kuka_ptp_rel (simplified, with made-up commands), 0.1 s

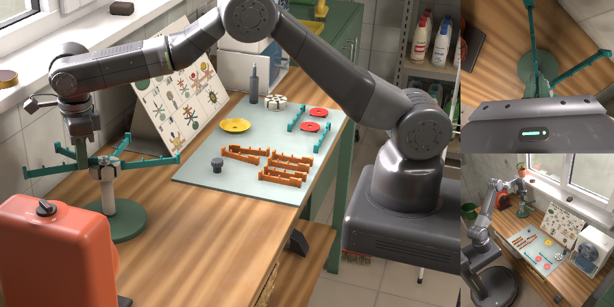R joints -26 62 40 0 78 -16, 719 246 169, 1 0 -100, 66 -75 1, 5. Torso joints 537. Base. Camera 2 1255 859, 31 -82 -49, -94 -35 1

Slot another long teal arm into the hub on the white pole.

PTP_REL {A1 0.01, A2 0.14, A3 0.12, A4 0.00, A5 -0.27, A6 0.00}
GRIP(0.3)
